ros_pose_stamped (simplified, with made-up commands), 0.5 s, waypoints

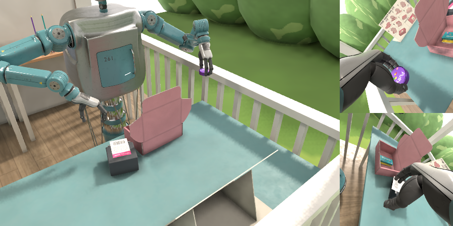R 349 -249 937, 0 0 -100, 57 82 0, 66, tips 15 6 125, 21 87 126, 4 88 126. L 418 341 1017, 0 0 -100, -94 34 0, 51, tips 15 -14 124, 22 -80 125, 4 -80 125. Base. Camera 1364 -599 1628, -67 50 -55, 61 79 -2
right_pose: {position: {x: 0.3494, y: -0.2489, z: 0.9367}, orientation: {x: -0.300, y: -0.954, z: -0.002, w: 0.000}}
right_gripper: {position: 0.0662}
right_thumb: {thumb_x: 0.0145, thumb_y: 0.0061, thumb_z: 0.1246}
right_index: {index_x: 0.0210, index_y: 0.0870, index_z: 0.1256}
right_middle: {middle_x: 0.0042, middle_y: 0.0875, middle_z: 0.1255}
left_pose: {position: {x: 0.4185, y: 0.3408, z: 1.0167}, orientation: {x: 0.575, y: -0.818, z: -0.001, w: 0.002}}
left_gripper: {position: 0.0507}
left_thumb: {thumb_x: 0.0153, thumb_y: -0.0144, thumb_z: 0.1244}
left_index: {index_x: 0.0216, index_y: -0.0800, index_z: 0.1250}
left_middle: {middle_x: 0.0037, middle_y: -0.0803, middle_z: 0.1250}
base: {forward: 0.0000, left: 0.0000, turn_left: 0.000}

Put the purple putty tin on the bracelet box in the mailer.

right_pose: {position: {x: 0.3492, y: -0.2492, z: 0.9367}, orientation: {x: -0.300, y: -0.954, z: -0.002, w: 0.000}}
right_gripper: {position: 0.0670}
right_thumb: {thumb_x: 0.0146, thumb_y: 0.0050, thumb_z: 0.1246}
right_index: {index_x: 0.0210, index_y: 0.0872, index_z: 0.1256}
right_middle: {middle_x: 0.0043, middle_y: 0.0877, middle_z: 0.1256}
left_pose: {position: {x: 0.4172, y: 0.3098, z: 1.0138}, orientation: {x: 0.542, y: -0.840, z: -0.001, w: 0.002}}
left_gripper: {position: 0.0361}
left_thumb: {thumb_x: 0.0153, thumb_y: -0.0334, thumb_z: 0.1214}
left_index: {index_x: 0.0203, index_y: -0.0686, index_z: 0.1232}
left_middle: {middle_x: 0.0041, middle_y: -0.0741, middle_z: 0.1238}
base: {forward: -0.0001, left: -0.0002, turn_left: 0.000}
